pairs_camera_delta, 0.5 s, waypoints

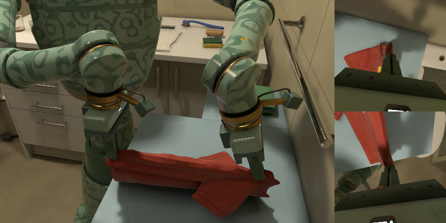R -114 83 597, 0 83 56, -22 54 -81, 4. L 175 115 547, 35 82 45, -22 54 -81, 4. Base. Camera 539, 0 -83 -56

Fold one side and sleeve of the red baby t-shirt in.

R: position x=-9 y=-49 z=-37 rotation rx=+0.2 ry=-0.1 rz=+0.1 grip=-4 | L: position x=-10 y=-48 z=-39 rotation rx=+0.1 ry=+0.0 rz=-0.1 grip=-4 | base forward=+0 left=+0 turn_left=+0.0
